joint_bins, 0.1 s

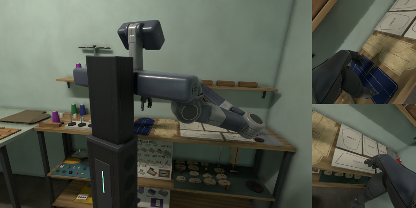R joints 52 77 -64 131 60 -105 63, 395 -173 193, 0 0 -100, 100 0 0, 96, tips 15 -12 123, 21 106 124, 4 106 125, -13 107 122, -28 104 102. L joints 56 83 -67 132 64 -99 65, 394 175 194, 1 0 -100, -100 0 -1, 70, tips 15 -4 125, 24 -90 125, 6 -89 125, -10 -40 66, -21 -39 60. Torso joints 517. Base. Camera -520 -406 522, 84 46 -27, 49 -87 3

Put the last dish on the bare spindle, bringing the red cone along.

129 127 128 128 128 129 127 255 128 128 128 128 128 128 128 128 128 128 128 128 128 128 128 127 128 128 127 128 128 129 186 128 128 128 128 128 128 128 128 128 128 128 128 128 128 128 128 133 120 125
